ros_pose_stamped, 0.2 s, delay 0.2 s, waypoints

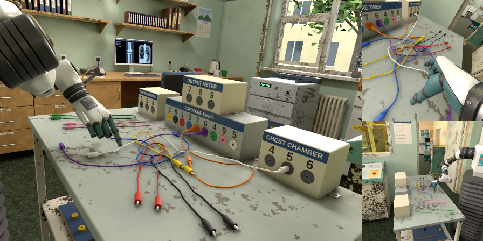R 156 -472 836, 27 -21 -94, -62 -79 0, 72, tips 15 -12 123, 15 106 124, 6 44 74, -10 40 65, -21 39 59. Base. Camera -541 -722 1109, 96 5 -27, 7 -99 8
pose: {position: {x: 0.1564, y: -0.4717, z: 0.8356}, orientation: {x: 0.931, y: -0.321, z: 0.164, w: 0.056}}
gripper: {position: 0.0723}
thumb: {thumb_x: 0.0153, thumb_y: -0.0124, thumb_z: 0.1229}
index: {index_x: 0.0150, index_y: 0.1059, index_z: 0.1235}
middle: {middle_x: 0.0058, middle_y: 0.0438, middle_z: 0.0741}
ring: {ring_x: -0.0097, ring_y: 0.0396, ring_z: 0.0652}
little: {little_x: -0.0214, little_y: 0.0393, little_z: 0.0593}
base: {forward: 0.0000, left: 0.0000, turn_left: 0.000}

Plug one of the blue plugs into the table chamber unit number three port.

pose: {position: {x: 0.1701, y: -0.4636, z: 0.8357}, orientation: {x: 0.948, y: -0.261, z: 0.177, w: 0.048}}
gripper: {position: 0.0497}
thumb: {thumb_x: 0.0153, thumb_y: 0.0027, thumb_z: 0.1233}
index: {index_x: 0.0150, index_y: 0.0873, index_z: 0.1203}
middle: {middle_x: 0.0062, middle_y: 0.0438, middle_z: 0.0740}
ring: {ring_x: -0.0097, ring_y: 0.0396, ring_z: 0.0651}
little: {little_x: -0.0209, little_y: 0.0386, little_z: 0.0586}
base: {forward: 0.0004, left: 0.0006, turn_left: 0.001}
